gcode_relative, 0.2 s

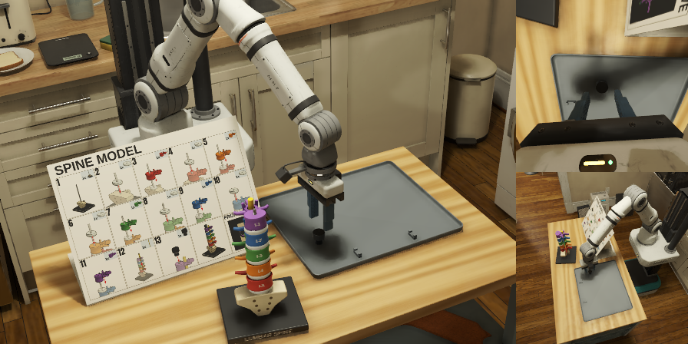R 574 202 909, -1 0 -100, -99 -13 1, 46. Base. Camera 1769 -372 1893, -79 29 -54, 38 92 -6

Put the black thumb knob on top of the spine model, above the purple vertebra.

G91 G1 X0.2 Y-2.9 Z-13.0 A0.0 B0.0 C0.0 S37.7
